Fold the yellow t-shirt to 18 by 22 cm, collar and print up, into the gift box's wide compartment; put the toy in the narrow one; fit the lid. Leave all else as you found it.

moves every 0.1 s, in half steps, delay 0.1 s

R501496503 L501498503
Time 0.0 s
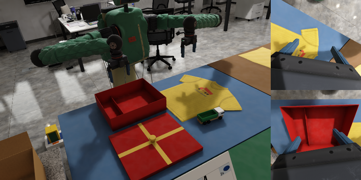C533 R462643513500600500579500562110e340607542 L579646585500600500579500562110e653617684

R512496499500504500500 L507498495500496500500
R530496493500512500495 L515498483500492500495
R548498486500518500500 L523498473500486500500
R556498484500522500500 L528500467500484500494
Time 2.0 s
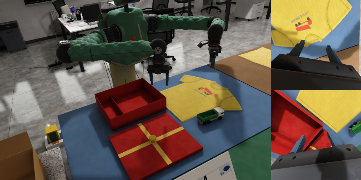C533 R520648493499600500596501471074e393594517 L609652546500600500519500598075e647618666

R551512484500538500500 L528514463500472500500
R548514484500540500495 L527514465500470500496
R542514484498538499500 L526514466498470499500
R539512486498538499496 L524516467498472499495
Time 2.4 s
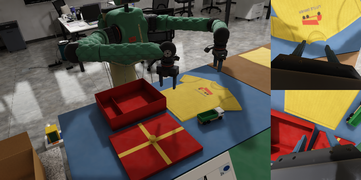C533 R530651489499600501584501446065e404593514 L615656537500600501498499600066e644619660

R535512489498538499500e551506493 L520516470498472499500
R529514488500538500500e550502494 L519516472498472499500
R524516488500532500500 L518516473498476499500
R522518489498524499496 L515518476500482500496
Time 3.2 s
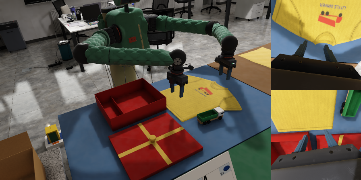C533 R541662483500600500556500417057e418596512 L622666525500600500468500595057e639623650

R514542494498510499500 L510534485500492500500
R511542497500510500500 L511534488498492499500
R511542497500510500500 L508534488498492499500
R508542497500508500497 L507532490500492500500
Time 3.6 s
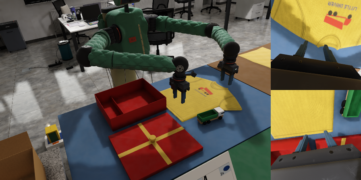C533 R544671481500600500549500413054e421600512 L624674521500600500463500593054e637626648

R505540498500508500500 L505532491500494500500
R504536497498508499500e529520497 L505530491500494500496
R503534499498508499500 L505526494
R502530501500506500500 L505524496497496501500
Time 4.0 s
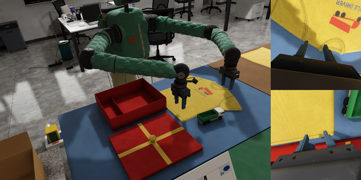C533 R545679480500600500545500411051e422603511 L625680519500600501459499591050e636629646

R502522501500504500500 L503516499498496499500
L502506501
hold
hold
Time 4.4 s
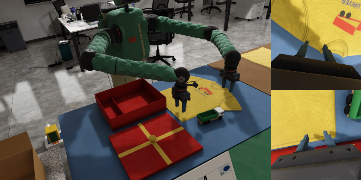C533 R545683480500600500543500410051e423605511 L626683518500600500457500590050e635631646

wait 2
R501496503
R502494505 L500494504
hold
R500494504
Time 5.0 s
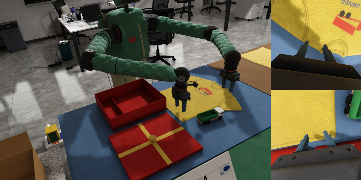C533 R545683480500600500543500410051e423604511 L626683518500600500457500590050e635631646

hold
hold
R499504502 L501504503
R499510502 L501512503
R497516501 L501518503
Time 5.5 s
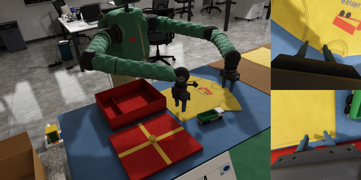C533 R545684480500600500543500410051e423605511 L626684518500600500457500590050e635631646

R497518501 L501518503
R497518501 L501516503
R499516502 L501516503
R499512502 L501512503
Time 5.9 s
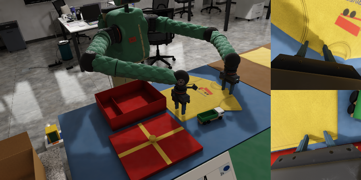C533 R545689480500600500543500410051e423607511 L626689518500600500457500590050e635633646

R501508503 L501508503
R501504503 L499504502
R501502503500500500497 L499504502
R499502502
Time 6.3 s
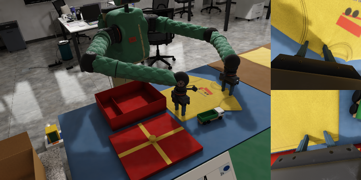C533 R545690480500600500543500410051e423608511 L626690518500600500457500590050e635634646

hold
hold
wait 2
R501502503500500500495 L499502502499500502493
hold
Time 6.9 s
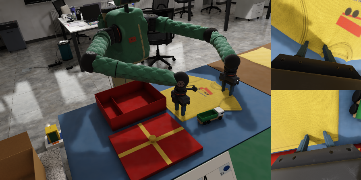C533 R545690480500600500543500410044e424608511 L626690518500600500457500590050e634634645

hold
hold
R498502504500500500495 L500502504500500500495
hold
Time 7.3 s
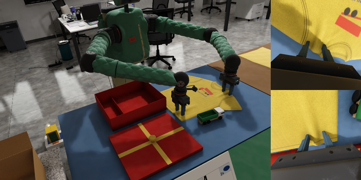C533 R545690480500600500543500410039e423608511 L626690518500600500457500590038e634634645

hold
hold
R499500502499500502494 L499502502500500500495
hold
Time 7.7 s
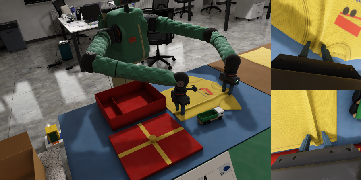C533 R545690480500600500543500410033e423608511 L626690518499600500457500590033e635634646

R501502503500500500500
hold
R499500502500500500495 L498502504500500500495
hold
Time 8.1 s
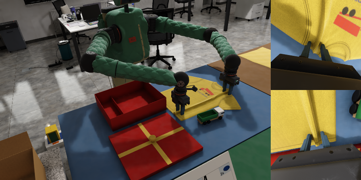C533 R545690480500600500543500410028e424608511 L626690518500600500457500590028e634634645

hold
R500500504
R500500504500500500495 L500502504500500500494
hold
hold
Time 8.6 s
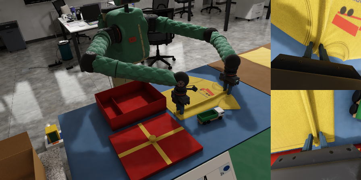C533 R545690480500600500543500410023e423608511 L626690518500600500457500590022e635634646

hold
R499500502500500500494 L499502502500500500495
hold
hold
hold
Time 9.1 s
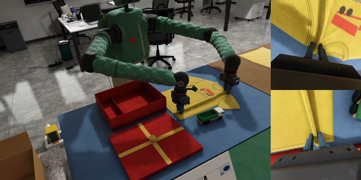C533 R545690480500600500543500410017e423608511 L626690518500600500457500590017e634634645

R501500503500500500495 L500502504500500500495
hold
hold
hold
R498500504499502502494 L499502502500500500494
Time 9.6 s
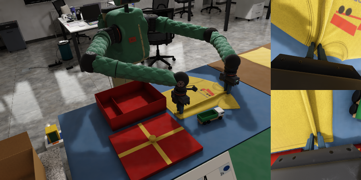C533 R545690480500600500543500410013e423608511 L626690518500600500457500590013e635634646

R498500504499500502494 L499502502500500500494
R500500504500500500500
R501500503
hold
hold
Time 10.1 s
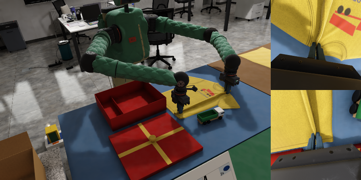C533 R545690480500600500543500410005e423608511 L626690518500600500457500590005e634634645

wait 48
R503490504 L503492504
R504480505 L504480505
R506470505 L506470505
R507462508 L507464508
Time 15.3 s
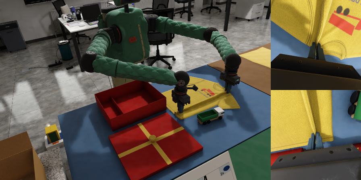C533 R545688480500600500543500410005e424608511 L627688518499600500457499590005e635633646

R507458508e522490500 L507460508
R508460506e527488500 L510460507
R509458505 L511458505
R511456505 L511458505
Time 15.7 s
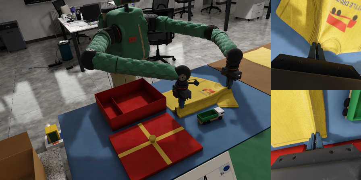C533 R547679481500600500543500410005e425603511 L629680519500600500457500590005e636629647

R511452505 L511452505
R511450505 L512450506
R511446505 L512448506
R512444504 L512444506
